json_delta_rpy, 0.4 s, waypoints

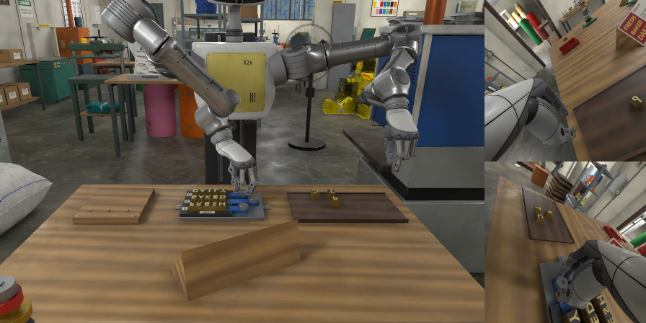R 513 -34 40, 1 1 -100, 77 63 1, 23, tips 15 31 134, 25 70 135, 7 70 135, -11 44 71. L 604 372 132, 0 -1 -100, -100 9 0, 14, tips 15 -29 134, 16 -73 136, 7 -47 80, -11 -43 71. Base. Camera 1478 -184 478, -93 14 -34, 15 99 0

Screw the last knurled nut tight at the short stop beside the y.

{"right": {"position": {"x": 0.4, "y": 1.3, "z": -0.1}, "rotation": {"roll": 0.2, "pitch": -0.1, "yaw": -45.6}, "grip": 0.03, "thumb": {"thumb_x": 1.3, "thumb_y": 19.6, "thumb_z": -5.3}, "index": {"index_x": -1.0, "index_y": -7.7, "index_z": -2.2}, "middle": {"middle_x": -1.3, "middle_y": -10.1, "middle_z": -3.0}, "ring": {"ring_x": 0.0, "ring_y": 0.0, "ring_z": -4.3}}, "left": {"position": {"x": 0.2, "y": -0.1, "z": -0.1}, "rotation": {"roll": 0.1, "pitch": 0.0, "yaw": 0.0}, "thumb": {"thumb_x": -0.1, "thumb_y": -0.1, "thumb_z": 0.0}, "index": {"index_x": -0.2, "index_y": 0.2, "index_z": 0.0}, "middle": {"middle_x": -0.1, "middle_y": 0.1, "middle_z": 0.0}, "ring": {"ring_x": 0.0, "ring_y": 0.0, "ring_z": 0.1}}, "base": {"forward": 0.0, "left": -0.1, "turn_left": 0.0}}
